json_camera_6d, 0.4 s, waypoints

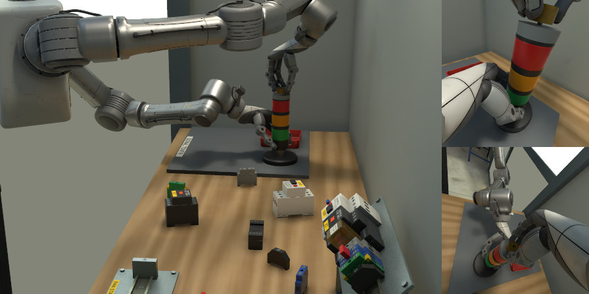R 171 -170 1837, 1 95 31, -76 -20 62, 22, tips 15 31 134, 25 69 136, 6 70 136, -11 63 132. L 171 -11 1889, 49 83 -25, -71 22 -67, 40, tips 14 -24 133, 25 -79 135, 6 -81 136, -11 -73 132. Base. Camera 656, -1 -95 -32
{"right": {"position": [0.171, -0.170, 1.837], "rotation": [-0.649, 0.246, -0.720, -0.760, -0.195, 0.619], "gripper": 0.022, "thumb": [0.015, 0.031, 0.134], "index": [0.025, 0.069, 0.136], "middle": [0.006, 0.070, 0.136], "ring": [-0.011, 0.063, 0.132]}, "left": {"position": [0.171, -0.011, 1.889], "rotation": [0.509, -0.506, -0.696, -0.705, 0.219, -0.674], "gripper": 0.040, "thumb": [0.014, -0.024, 0.133], "index": [0.025, -0.079, 0.135], "middle": [0.006, -0.081, 0.136], "ring": [-0.011, -0.073, 0.132]}, "base": [0.000, 0.000, 0.000]}

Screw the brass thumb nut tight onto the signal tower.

{"right": {"position": [0.173, -0.169, 1.835], "rotation": [-0.992, 0.046, -0.114, -0.123, -0.311, 0.943], "gripper": 0.005, "thumb": [0.017, 0.048, 0.129], "index": [0.023, 0.060, 0.132], "middle": [0.006, 0.064, 0.134], "ring": [-0.011, 0.065, 0.132]}, "left": {"position": [0.171, -0.006, 1.890], "rotation": [0.511, -0.499, -0.700, -0.704, 0.225, -0.674], "gripper": 0.025, "thumb": [0.015, -0.062, 0.120], "index": [0.023, -0.053, 0.127], "middle": [0.007, -0.064, 0.131], "ring": [-0.011, -0.073, 0.132]}, "base": [0.000, 0.000, 0.001]}
